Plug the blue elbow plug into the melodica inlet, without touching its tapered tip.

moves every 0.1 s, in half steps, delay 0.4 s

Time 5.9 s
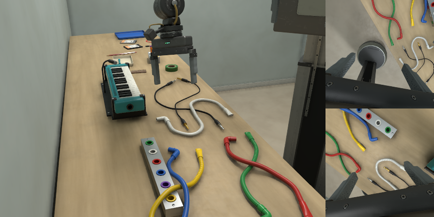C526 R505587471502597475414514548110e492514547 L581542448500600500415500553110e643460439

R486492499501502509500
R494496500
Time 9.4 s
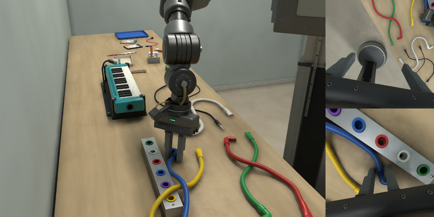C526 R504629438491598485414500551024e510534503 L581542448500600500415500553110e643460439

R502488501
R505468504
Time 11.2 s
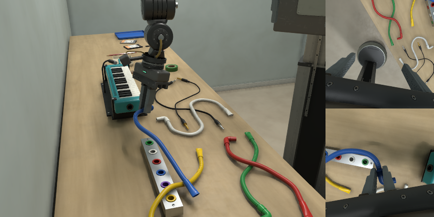C526 R481606467477596487446498584014e495520532 L581542448500600500415500553110e643460438

R461532540498528506500
R471522531499520504500
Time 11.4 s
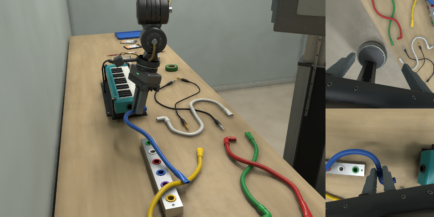C526 R475610472473596489457498590014e494522536 L581542448500600500415500553110e643460438

R483512517499512504500
R493506508
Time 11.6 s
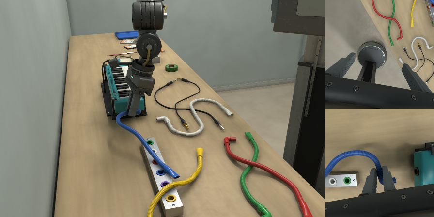C526 R471613476470595490466499594014e493524537 L581542448500600500415500553110e643460439

hold
hold
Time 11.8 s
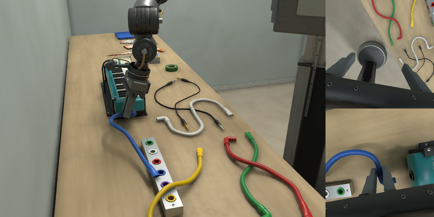C526 R467617480467594493476499597014e493527540 L581542448500600500415500553110e643460439

hold
hold
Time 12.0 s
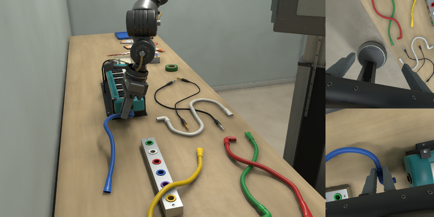C526 R466617481466594493478499598014e493527541 L581542448500600500415500553110e643460439

hold
hold
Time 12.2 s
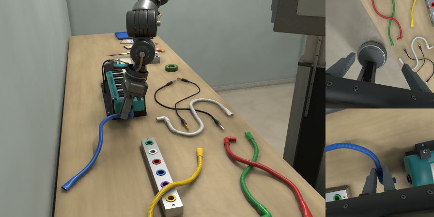C526 R465618481466594493478499598014e493527541 L581542448500600500415500553110e643460439

R500498511
R498496521
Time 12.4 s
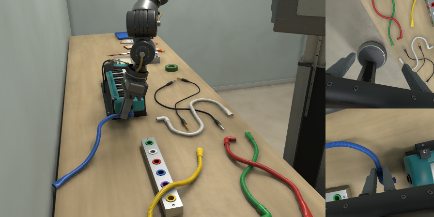C526 R466618481466594493478499598014e493527541 L581542448500600500415500553110e643460439

R498496527
R499496525
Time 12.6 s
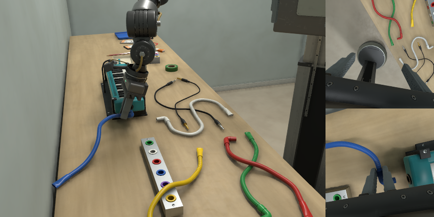C526 R466618481466594493478499598014e493527541 L581542448500600500415500553110e643460439

R498498523
R498498516
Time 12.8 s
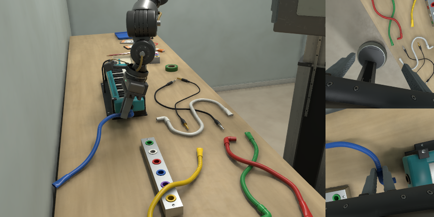C526 R465617482466594494478499598014e493527541 L581542448500600500415500553110e643460439

R497500514
R497500512
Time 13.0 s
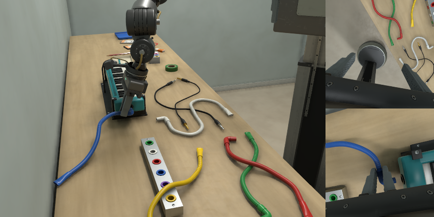C526 R465617485466594493478499598014e492527544 L581542448500600500415500553110e643460439

R499500508
hold
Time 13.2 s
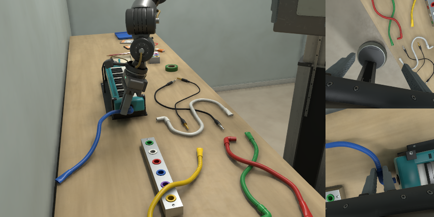C526 R465617487466594493478499597014e492527547 L581542448500600500415500553110e643460439

hold
R500500506
